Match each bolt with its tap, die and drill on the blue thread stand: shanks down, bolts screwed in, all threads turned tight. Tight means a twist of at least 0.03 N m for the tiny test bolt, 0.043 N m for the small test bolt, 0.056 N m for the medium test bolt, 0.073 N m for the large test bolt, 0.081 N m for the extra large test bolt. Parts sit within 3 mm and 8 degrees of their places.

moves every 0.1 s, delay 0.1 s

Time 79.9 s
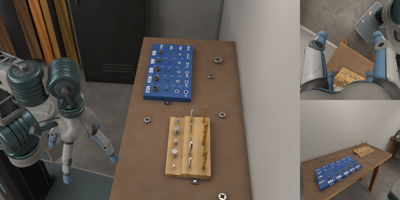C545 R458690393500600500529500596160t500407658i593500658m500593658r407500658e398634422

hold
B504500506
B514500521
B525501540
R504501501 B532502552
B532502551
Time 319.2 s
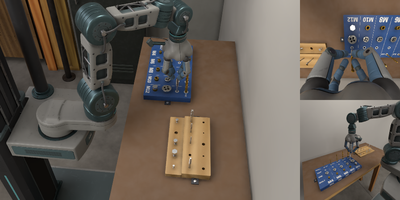C545 R526711496501600500577500563020t500481657i520500657m500520657r480500657e464634460

R498483450
R511489450
R522495451
R530507458
R534520467
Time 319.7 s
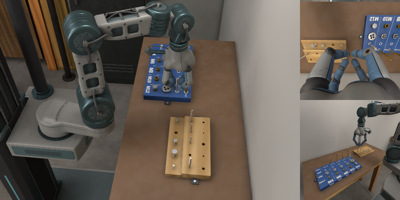C545 R526703473500600500577499563019t500481657i520500658m500519657r480500657e459634450

R528532479
R519539489
R509537496
R503531500
R500524501
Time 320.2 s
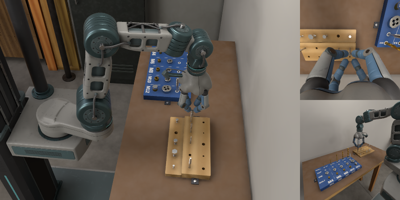C545 R540719460499600500577500563019t500481657i520500658m500519657r480500657e471636449

R499517501
R499509500
R500503500
hold
hold
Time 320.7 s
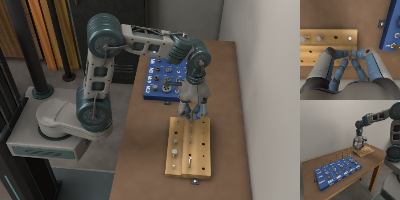C545 R540726460500600500577500563019t500481657i520500658m500519657r480500657e473636449

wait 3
Rt500505500i495500500m500495500r505500500
hold
Rt500505500i495500500m500495500r505500500
Rt500505500i495500500m500495500r505500500
Rt500505500i495500500m500495500r505500500
Rt500501500i495500500m500499500r505500500
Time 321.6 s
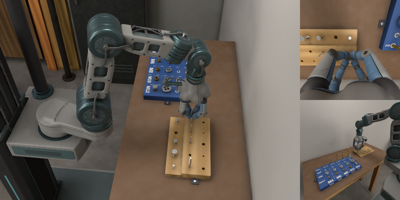C545 R540726460500600500577500563008t500487658i514500658m500514658r486500658e473636449

Rt500502499i496500498m500496498r504500498
R500500501t500505497i492500495m500491495r508500495
Rt500509495i488500492m500487492r512500492
Ri488500493m500487493r512500493
hold
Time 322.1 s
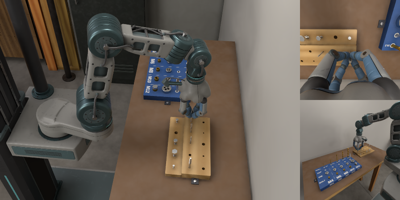C545 R540726461500600500577500563005t500488657i512500657m500512657r488500657e473636450

Rm500488494
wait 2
R500492499
R499484500
R499476500
R498471501
R492464506
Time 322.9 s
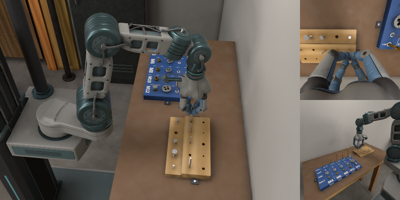C545 R540720461500600500577500563005t500489657i512500657m500513657r488500657e471636449

R484459514
R477463525
R473472534
R475481541
R479487546
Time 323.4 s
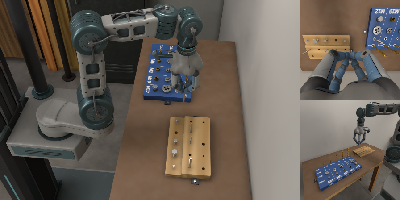C545 R531702470501600500577499563005t500489657i512500657m500513657r488500657e461634451

R486493550
R492496551
R499501552
R505506551
R511515548
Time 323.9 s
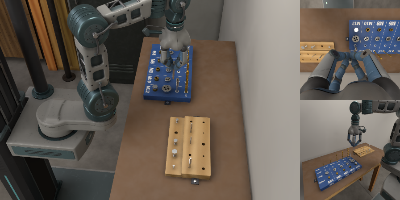C545 R524698496500600499578500563005t500489657i512500657m500513657r488500657e462634460

R514524542501500500500
R512532529
R509535516
R505529506
R502519501
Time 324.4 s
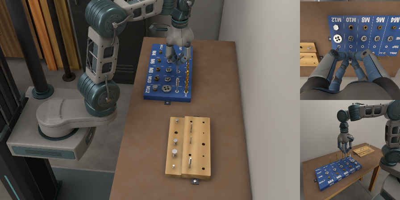C545 R529710515500600499578501563005t500489657i512500657m500513657r488500657e472636473

R500509499
hold
hold
hold
hold
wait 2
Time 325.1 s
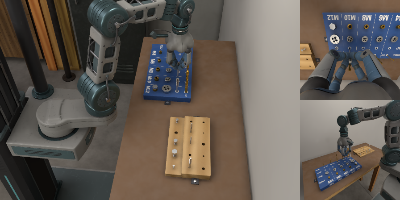C545 R530717515500600500577500563005t500489657i512500657m500513657r488500657e473636474

R500501500
R501503500
R501504500
R501505500
R500506499
R500506499
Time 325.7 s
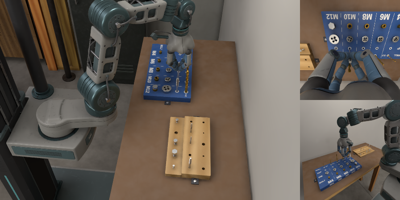C545 R530719515500600500577500563005t500489657i512500657m500513657r488500657e474637474

R500505500
R500505500
R500506500
R500506500
R500505500
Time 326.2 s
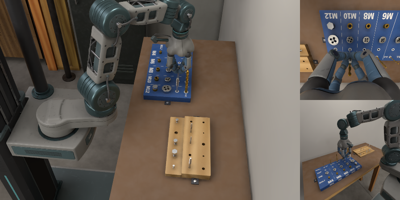C545 R531722515500600500577500563005t500489657i512500657m500513657r488500657e474637474

R500505500
R500506500
R500506500
R500505500
R500505500
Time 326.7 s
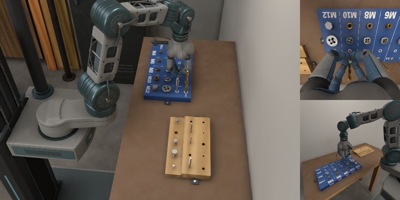C545 R531725515500600500577500563005t500489657i512500657m500513657r488500657e475637475

R500504500
hold
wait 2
Rt500504498i494500497m500494497r506500497
Rt500501500i500500501m500501500r501500500
Rt500498500i502500500m500502500r498500500
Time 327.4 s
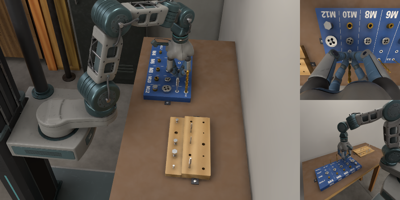C545 R531726515500600500577500563005t500488657i512500657m500513657r488500657e475637475

Rt500496500i504500500m500504500r496500500
Rt500493499i506500499m500506499r494500499
Rt500494500m500505500
Rm500503500r497500500
hold
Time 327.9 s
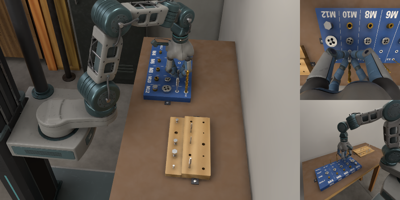C545 R531726515500600500577500563018t500482657i518500657m500519657r482500657e475637475

hold
hold
hold
hold
R500492499
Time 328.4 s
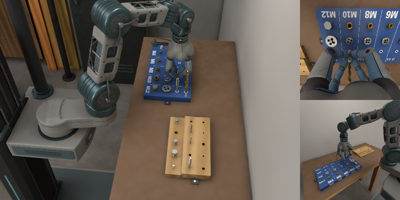C545 R531726515500600500577500563020t500480657i519500657m500520657r481500657e475637475

R499483499m500499500
R499474498t500504498i494500497m500494497r506500497
R498469495t500501500i499500500m500499500r501500500
R493466483t500505498i493500497m500493497r508500497
R488467469t500508496i487500493m500487493r513500493e481495473
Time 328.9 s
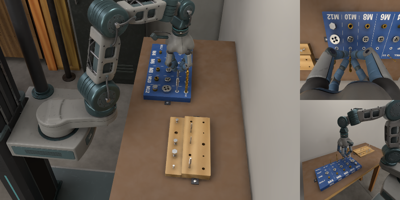C545 R530716514500600500577500563015t500483656i517500656m500517656r484500656e473636473

R486475457t500499501i502500501m500502501r497500501
R486484451r493500503
R488492449i507500504
R491497447t500498501
R494500445
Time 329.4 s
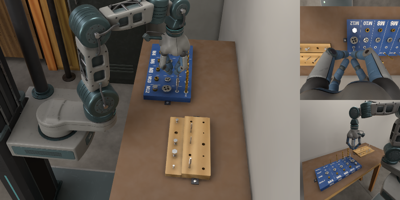C545 R524705493501600501577499563015t500482657i517500657m500517657r483500657e461634457

R496501446
R498503447
R500505446
R502506446
R504506446
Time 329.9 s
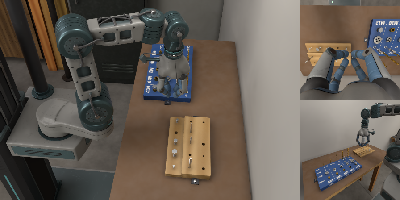C545 R522706464500600501577499563017t500482657i518500657m500518657r482500657e452634446

R506506447
R508507447
R510509448
R513510448
R515511449
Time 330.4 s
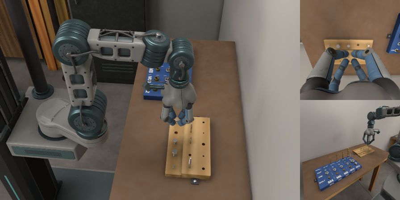C545 R526710436500600501577500563017t500482657i518500657m500518657r482500657e454634439

R517513452
R517518459
R516523468
R510526482
R504526494
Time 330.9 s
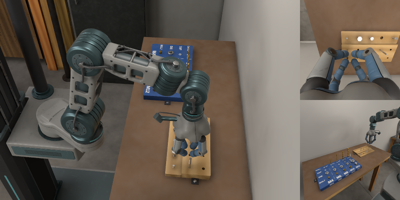C545 R534718412499600501577500563017t500482657i518500657m500518657r482500657e467636430

R501521501
R500516502
R500509501
hold
hold
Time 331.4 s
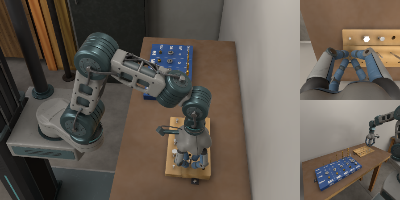C545 R535728411500600500577500563017t500482657i518500657m500518657r482500657e470638429

hold
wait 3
Rt500505500i495500500m500496500r504500500
hold
Rt500505500i495500500m500496500r504500500
Rt500505500i495500500m500496500r504500500
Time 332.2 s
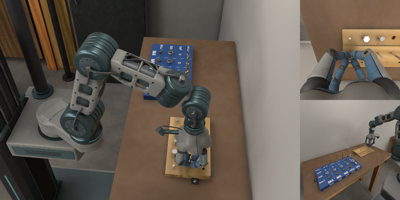C545 R535728411500600500577500563010t500486657i515500658m500515657r485500657e470638429

Rt500505500i495500500m500496500r504500500
Rt500505500i495500500m500496500r504500500
Rt500500499i499500499m500501500r505500500
Rt500504498i495500497m500495498r504500498
Rt500507496i490500494m500490495r508500495
Rt500509496i487500494m500488494r510500494
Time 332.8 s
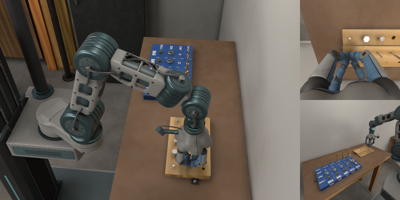C545 R535728411500600500577500563006t500489658i512500658m500514658r488500658e470638429

Rt500506497i490500495m500491495r508500495
hold
Ri491500495
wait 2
R500492500t500506497m500490495
R499484500i490500495r509500496
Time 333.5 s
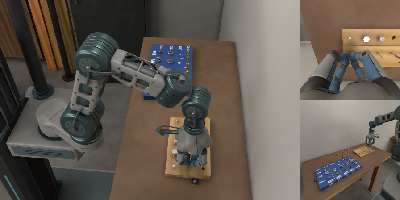C545 R535728411500600500577500563003t500490658i511500658m500513657r488500657e470638429

R498478502r509500495
R494476505t500507496m500489494
R484477516i490500494r510500495
R473480527i489500494m500488494
R468485537t500508496i488500493m500488493r511500494
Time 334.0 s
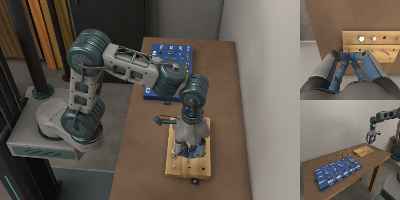C545 R533719412500600500578500563003t500490657i511500658m500512657r488500657e464636431

R468490541m500487493
R472493545
R475494547
R478496549e478504505
R482497551
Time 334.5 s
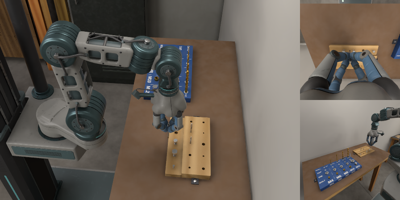C545 R516712435501600500578500563003t500490657i510500657m500512657r488500657e445635439

R485497552
R489497554
R493497554
R496498554
R500499554
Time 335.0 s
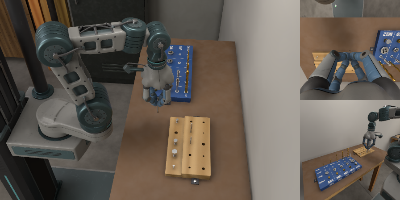C545 R509710463500600499578500563003t500490657i510500657m500512657r488500657e440637441

R503499554
R507499553
R510500552
R513501551
R516501551
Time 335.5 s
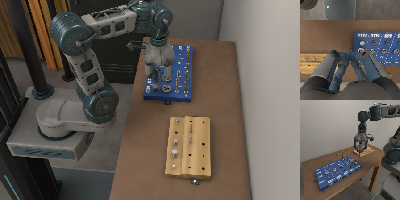C545 R511710491500600499578500563003t500490657i510500657m500512657r488500657e451635452

R520502550
R523504548
R526506546
R528508543
R528512537
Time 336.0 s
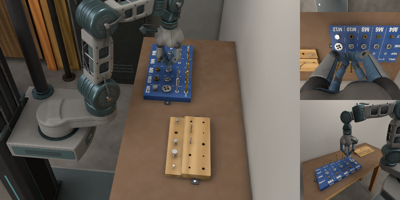C545 R522711517499600499578501563003t500490657i510500657m500512657r488500657e467635472

R525516529i489501494r511501494
R516516517
R507514506
R502508500
Ri489501494r511501494
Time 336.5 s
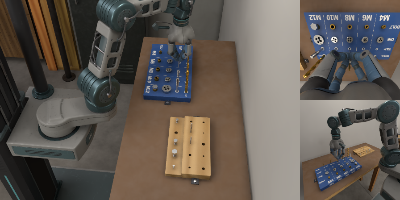C545 R532719531500600500577501563003t500490657i510500657m500512657r488500657e478639485

R500500499i489501494r512501494
Ri489501494r512501494
Ri489501494r511501494
Ri489501494r511501494
Ri489501494r511501494
Ri489501494r511501494
Ri489501494r511501494
Ri489501494r511501494
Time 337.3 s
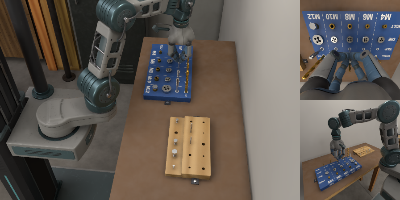C545 R532720530500600500577500563003t500490657i510500657m500512657r488500657e478639484

Ri489501494r511501494
R500502500t500507496i489501494r512501494
R500504500i489501494r512501493
R499505500i489502494r511501493
R499504499i489502494r511502493
R500504499i489502494r511502494
R500505500i489502494r511502494
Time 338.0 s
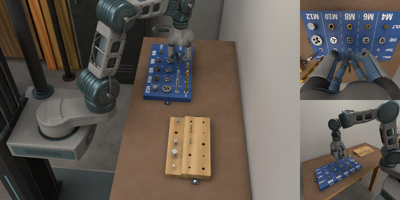C545 R532721530500600500577500563003t500490657i510500657m500512657r489500657e478640485

R500506500i489502494r511502494
R500505500i489502494r511502494
R500505500i489502494r511502494
R500505500i489502494r511502494
R500505500i489502494r511502494
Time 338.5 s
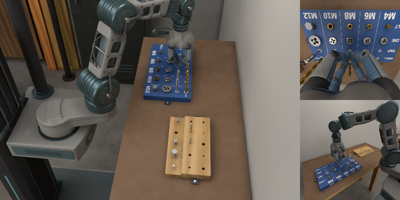C545 R532724530500600500577500563003t500490657i510500657m500512657r488500657e479640485

R500505500i489502494r511502494
R499505500i489502494r511502494
R499505500i489502494r511502494
R500505500i489502494r511502494
R500504500i489502494r511502494
